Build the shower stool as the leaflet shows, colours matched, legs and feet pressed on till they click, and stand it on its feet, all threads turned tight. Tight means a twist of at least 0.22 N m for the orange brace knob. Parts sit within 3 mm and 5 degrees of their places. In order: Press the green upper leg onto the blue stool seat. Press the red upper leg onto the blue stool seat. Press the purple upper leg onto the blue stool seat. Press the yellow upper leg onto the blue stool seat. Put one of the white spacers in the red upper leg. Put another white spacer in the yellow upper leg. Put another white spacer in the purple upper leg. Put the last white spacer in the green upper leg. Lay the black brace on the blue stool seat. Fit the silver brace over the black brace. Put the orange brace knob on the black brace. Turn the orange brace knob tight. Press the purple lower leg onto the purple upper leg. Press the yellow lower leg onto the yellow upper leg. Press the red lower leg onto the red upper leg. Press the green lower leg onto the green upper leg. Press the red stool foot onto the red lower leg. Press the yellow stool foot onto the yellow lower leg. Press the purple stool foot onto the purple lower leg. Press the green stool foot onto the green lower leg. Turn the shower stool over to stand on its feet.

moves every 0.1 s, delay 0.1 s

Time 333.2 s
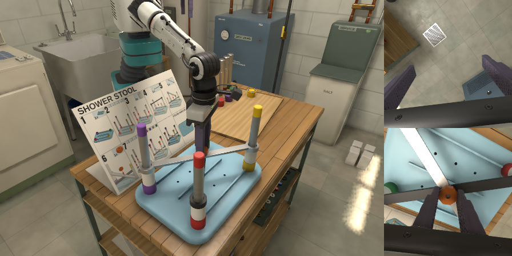C533 R508619399500600500462500408032e466529457 L492571694500600500463500593128e418502709

hold
hold
R500500500500497500500
R500500500500486500500
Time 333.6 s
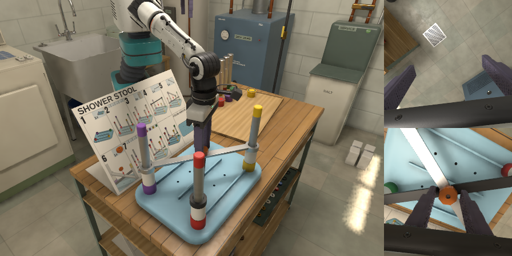C533 R508619399500600500462500408046e466529457 L492571694500600500463500593128e418502709

R500500500500473500500
R500500500500461500500
R500500500500453500500
R500500500500450500500
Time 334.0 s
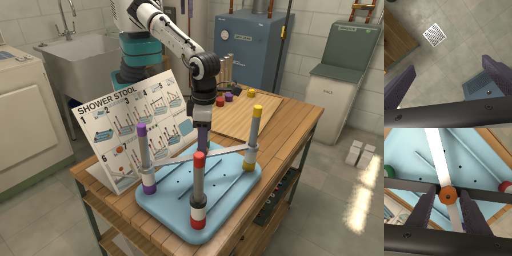C533 R508619399500600500499500400046e465530457 L492571694500600500463500593128e418502709

R499500500500449500500
R499500500500449500500
R500500500500449500500
R500500500500449500500
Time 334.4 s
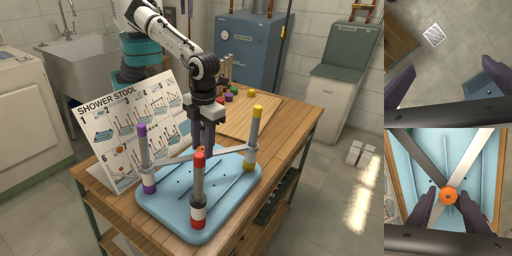C533 R508619399500600500569499427046e463532456 L492571694500600500463500593128e418502709

R500500500500449501500
R500500500500449501500e502501500
R501500500500450500500
R500500500500450500500
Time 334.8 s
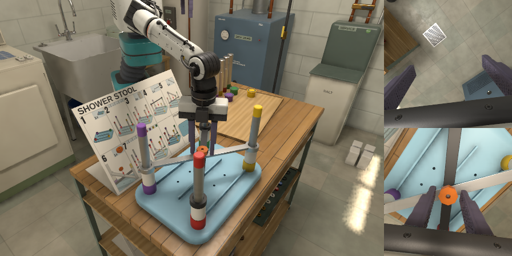C533 R508619399500600500600500496046e462533456 L492571694500600500463500593128e418502709

R500500500500449500500
R500500500500449500500
R500500500500449500500
R500500500500449500500
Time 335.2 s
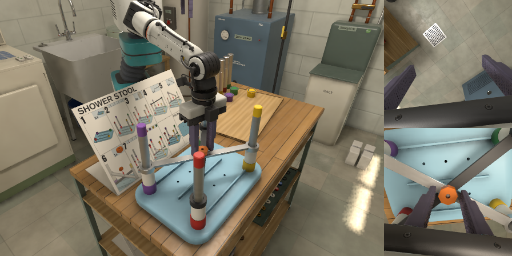C533 R508619399500600500575500567046e461535455 L492572694500600500463500593128e418502709

R500500500500449500500
R500500500500449500500
R500500500500450500500
R500500500499450500500
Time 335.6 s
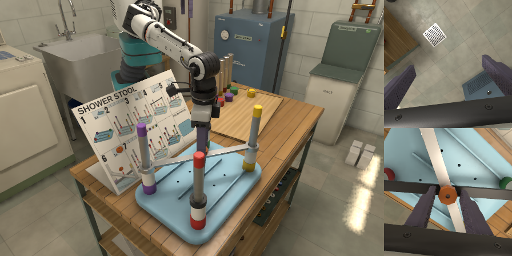C533 R508619399500600500506500600046e460537455 L492572694500600500463500593128e418502709

R500500500500449500500
R500500500500449500500
R501501500500451500500
R500500500500458500500
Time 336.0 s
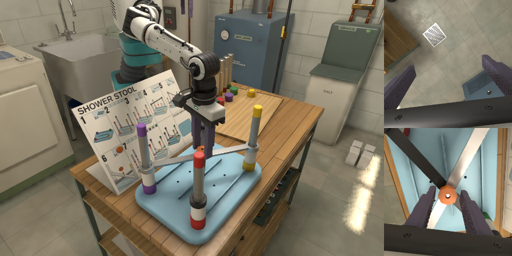C533 R508619399500600500435500576046e460538455 L492571694500600500463500593128e418502709

R500500500500469500500
R500500500499484500500
R500500500500495500500
hold
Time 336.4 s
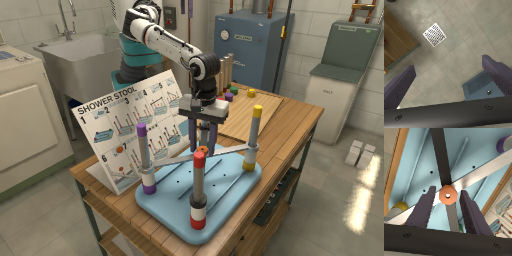C533 R508619399500600500408500539046e459539455 L492571694500600500463500593128e418502709

R500500500500500500500
hold
hold
R500500500500500500460
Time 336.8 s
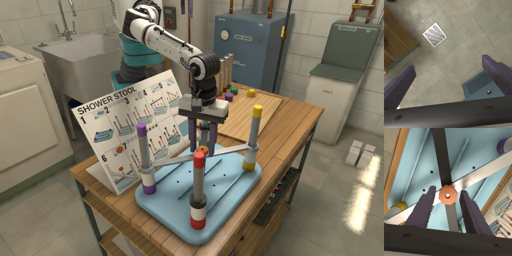C533 R508619399500600500407500538046e459539455 L492571694500600500463500593128e418502709

R500500500500500500460
R500500500500500500460
hold
R500500500500500500467
hold
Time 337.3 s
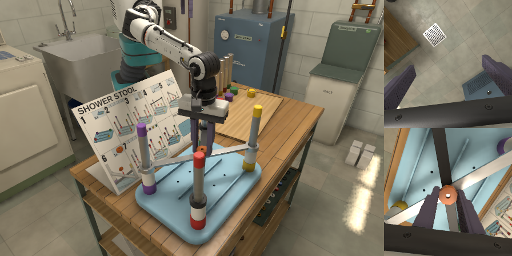C533 R508619399500600500407500538033e459539455 L492571694500600500463500593128e418502709

R500500500500503500500
R500500500500514500500
R500500500500527500500
R500500500500539500500
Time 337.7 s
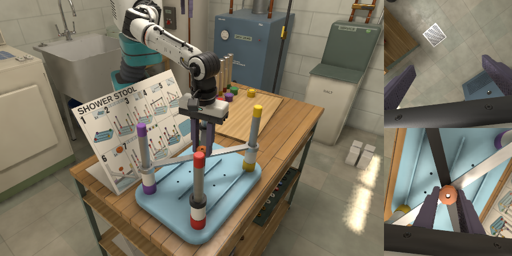C533 R508619399500600500414500551032e459539455 L492571694500600500463500593128e418502709

R500500500500548500500
R500500500500551500500
R500500500500551500500e502493501
R500500500500551500500
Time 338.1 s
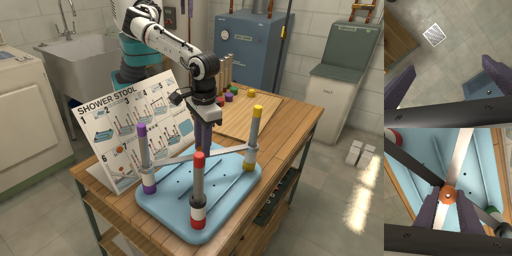C533 R508619399500600500468500595032e460538455 L492571694500600500463500593128e418502709

R500500500500550500500
R500500500500550500500
R500500500500551500500
R500500500500551500500
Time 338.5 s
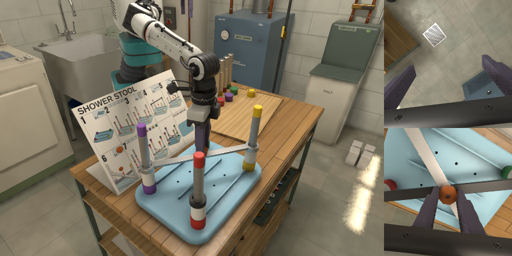C533 R508619399500600500543500590032e460536455 L492572694500600500463500593128e418502709

R500500500500551500500
R500500500500551500500
R500500500500551500500
R500500500500551500500
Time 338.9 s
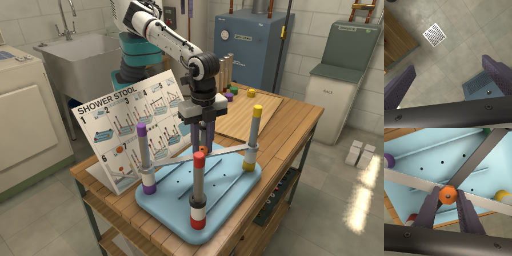C533 R508619399500600500594500534032e461535455 L492572694500600500463500593128e418502709

R500500500500551500500
R500500500500551500500
R500500500500551500500
R500500500500551500500
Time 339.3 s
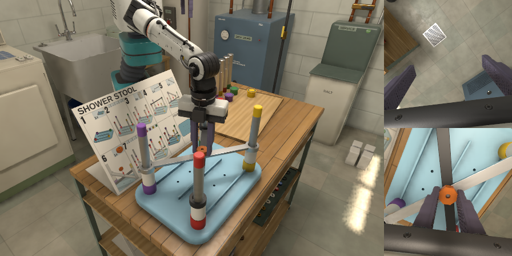C533 R508619399500600500591500459032e462533456 L492572694500600500463500593128e418502709

R500500500500551500500
R501500500500551500500e505494502
R501500500500551500500
R500500500500551500500
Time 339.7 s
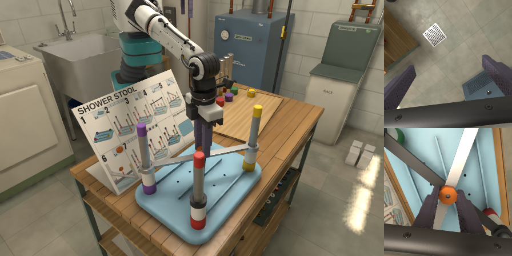C533 R508619399500600500537500407032e463531456 L492572694500600500463500593128e418502709

R500500500500549500500
R500500500500541500500
R500500500500531500500
R500500500500517500500
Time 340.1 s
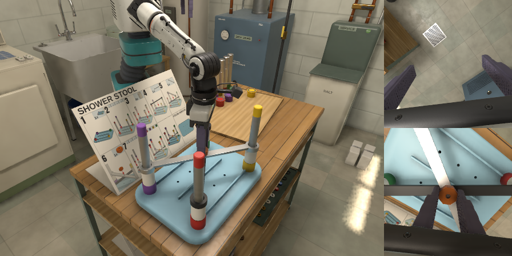C533 R508619399500600500471500404032e465529457 L492571694500600500463500593128e418502709

hold
hold
R500500500500500500514
hold
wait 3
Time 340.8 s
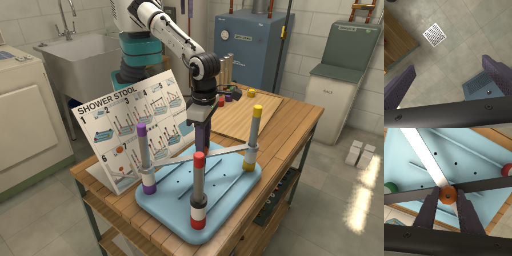C533 R508619399500600500462500407032e465529457 L492571694500600500463500593128e418502709

hold
R500500500500497500500
R500500500500486500500
R499500500500473500500
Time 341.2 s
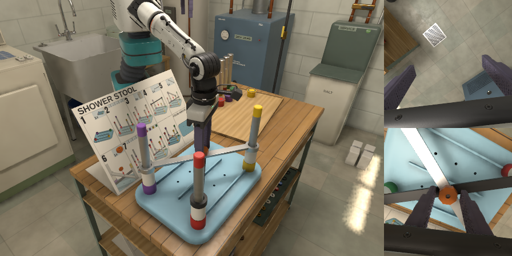C533 R508619399500600500464500407046e465529457 L492571694500600500463500593128e418502709

R499500500500461500500
R500500500500453500500
R500500500500450500500
R500500500500449500500
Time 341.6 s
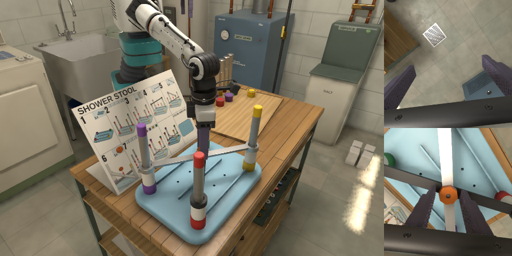C533 R508619399500600500518500402046e464531456 L492571694500600500463500593128e418502709

R500500500500449500500
R500500500500449500500
R500500500500450501500
R500500500500450501500
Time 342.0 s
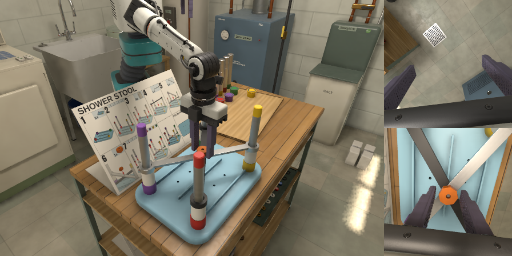C533 R508619399501600500581499442046e462533456 L492571694500600500463500593128e418502709

R500500500500449500500e500500500
R500500500500449500500
R500500500500449500500
R501500500500450500500
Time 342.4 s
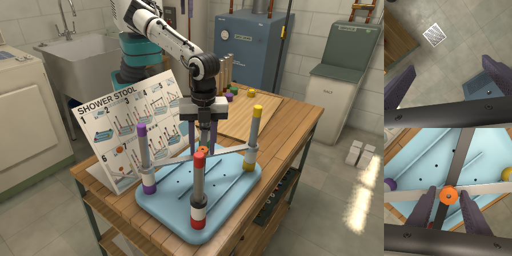C533 R508619399500600500599500515046e462533456 L492572694500600500463500593128e418502709

R500500500500450500500
R500500500500449500500
R500500500500449500500
R500500500500449500500
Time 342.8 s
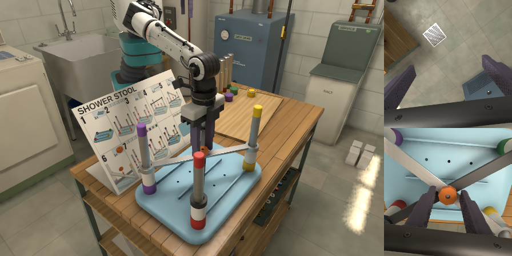C533 R508619399501600500561500579046e461535455 L492571694500600500463500593128e418502709

R500500500500450500500
R500500500500452500500
R500501500499459500500
R500501500499469500500
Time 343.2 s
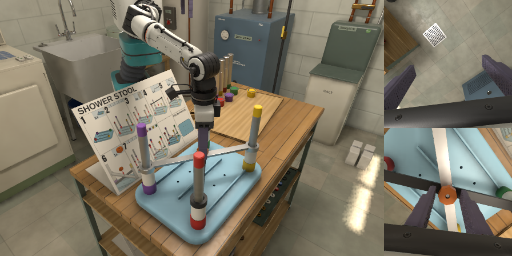C533 R508619399500600500490500599046e460537455 L492571694500600500463500593128e418502709

R499500500500483500500
hold
hold
R501500500500500500460
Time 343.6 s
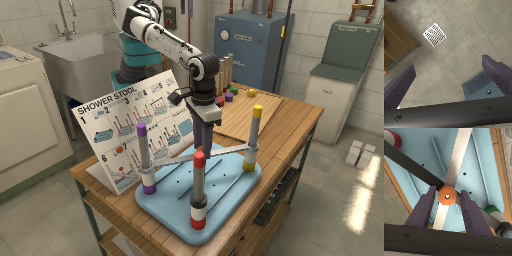C533 R508619399500600500461500592046e459538455 L492571694500600500463500593128e418502709

R501500500500500500460
R500500500500500500460
hold
R500500500500500500467
hold
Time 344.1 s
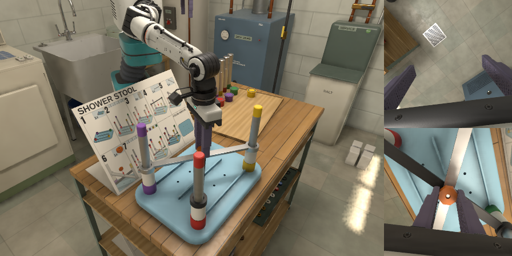C533 R508619399500600500461500592033e460538455 L492571694500600500463500593128e418502709

hold
R500500500500508500500
R500500500500520500500
R500500500500532500500
R500500500500541500500
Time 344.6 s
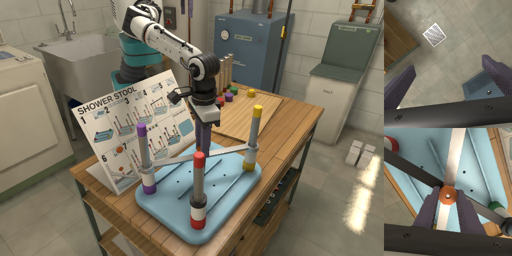C533 R508619399500600500474500597032e460538455 L492571694500600500463500593128e418502709

R500500500500546500500
R500500500500548500500
R500500500500549500500
R500500500500549500500
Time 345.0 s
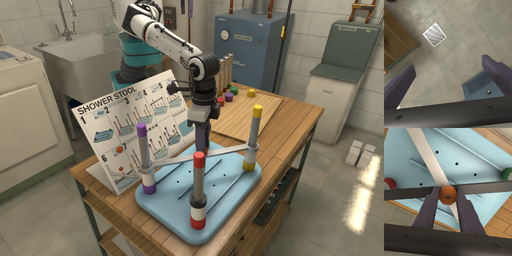C533 R508619399500600500540500592032e460536455 L492571694500600500463500593128e418502709

R500500500500548500500
R500500500500548500500e504493501
R500500499500544500500
R500500500500537500500
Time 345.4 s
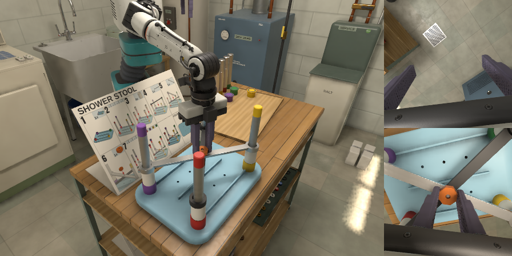C533 R508620399500600500590500543033e461534456 L492571694500600500463500593128e418502709

R500500500500526500500
R500500500500491500500
hold
hold
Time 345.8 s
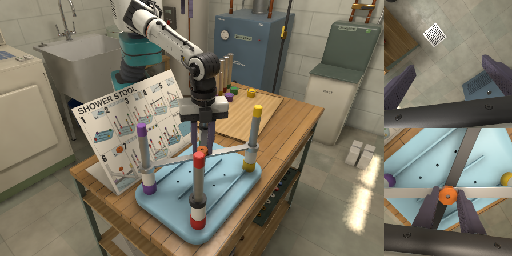C533 R508620399500600500598500521033e461534456 L492572694500600500463500593128e418502709

hold
hold
R500500500500506500500
R500500500500513500500
R500500500500511500500
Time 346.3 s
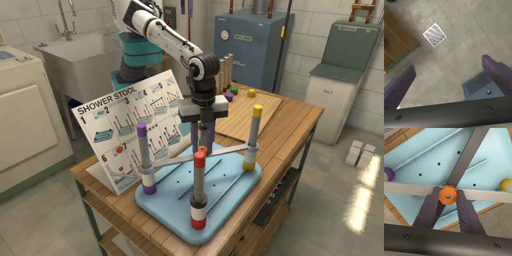C533 R508620399500600500598500522033e461534456 L492571694500600500463500593128e418502709

R500500500500507500500
hold
hold
hold
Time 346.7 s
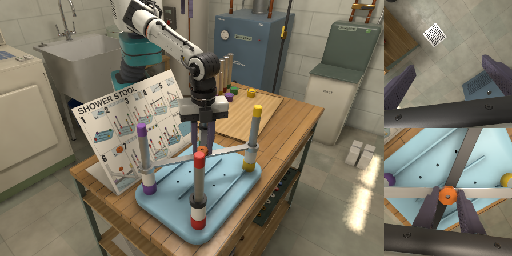C533 R508620399500600499599500515033e461534456 L492571694500600500463500593128e418502709

R500500499500503500513
hold
hold
R500500500
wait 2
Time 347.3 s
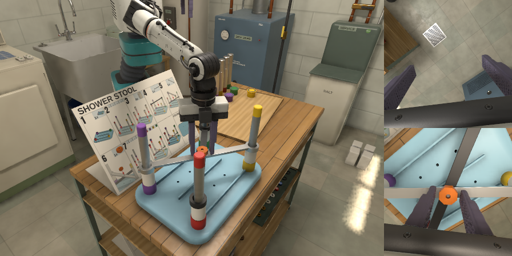C533 R508620399500600499599500513046e462534456 L492571694500600500463500593128e418502709

hold
hold
R500492500
R501483501500500500514
R503479504
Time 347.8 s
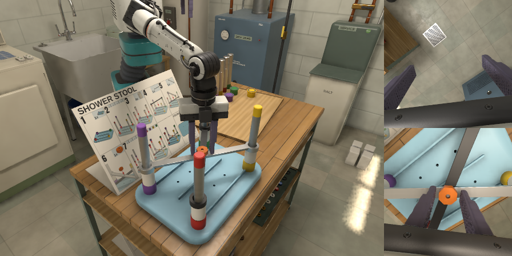C533 R508618399500600499599500512046e461533456 L492571694500600500463500593128e418502709

R507479509500499500500
R517482520499497500500
R526486531498494500500
R532489538497490499500
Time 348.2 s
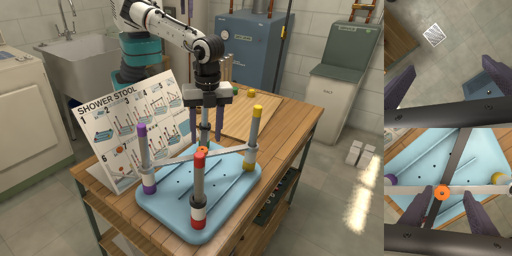C533 R512609404500600499599500514060e459528456 L492571694500600500463500593128e418502709

R534492541496486499500
R533495542496484499500
R533497543496483498500
R533497544495482497500
